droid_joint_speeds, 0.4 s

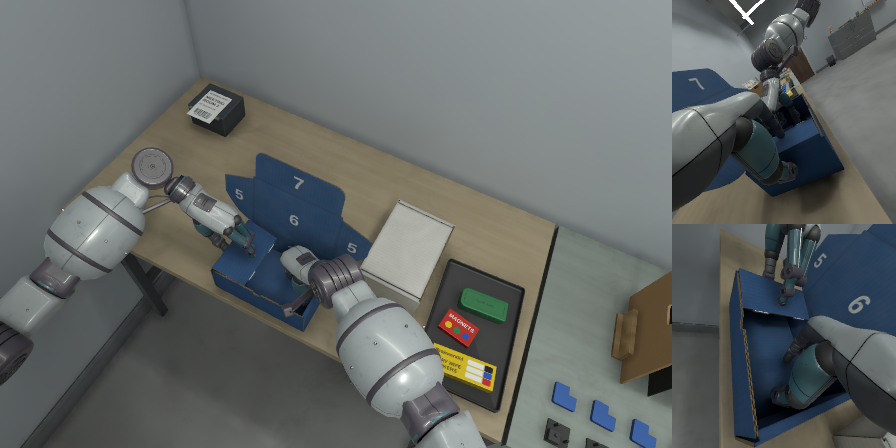R joints 69 37 -81 92 63 -43 2, 677 -18 23, -1 1 -100, 58 82 0, 32, tips 22 21 153, 22 92 154, 9 54 89. L joints 37 20 -10 84 81 -88 -71, 667 133 84, 3 -39 -92, -7 92 -39, 33, tips 22 -21 153, 22 -94 155, 8 -54 93. Torso joints 544. Base. Camera 284 -232 987, 52 18 -84, 45 -89 8

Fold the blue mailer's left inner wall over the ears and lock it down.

[0.00, 0.00, 0.00, 0.00, 0.00, 0.00, 0.00, 0.76, 0.000, 0.003, 0.000, 0.000, -0.004, 0.001, 0.000, 0.000, -0.003, 0.16, 0.07, -0.37, 0.15, -0.54, -0.07, 0.36, 0.74, -0.003, -0.004, 0.000, 0.000, 0.000, 0.000, 0.000, 0.000, 0.000, 0.000, 0.000, 0.000, 0.000]
